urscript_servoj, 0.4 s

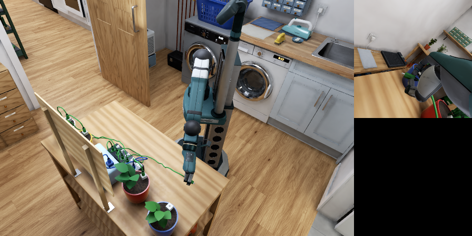R joints -84 31 94 0 -1, 116 692 138, 4 32 -95, 9 94 32, 3, tips 18 33 107, 18 58 108, 7 44 64. Torso joints 517. Base. Camera 170 1245 1038, 1 -73 -69, -100 -6 4
servoj([-1.4693, 0.5430, 1.6340, -0.0060, -0.0103])
rq_move(246)
set_thumb([0.018, 0.033, 0.107])
set_index([0.018, 0.058, 0.108])
set_middle([0.007, 0.044, 0.064])
set_torso([0.517])
set_base([0.000, 0.000, 0.0000])

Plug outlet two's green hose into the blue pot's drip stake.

servoj([-1.4704, 0.5516, 1.5328, 0.0544, -0.3065])
rq_move(255)
set_thumb([0.018, 0.037, 0.105])
set_index([0.019, 0.053, 0.106])
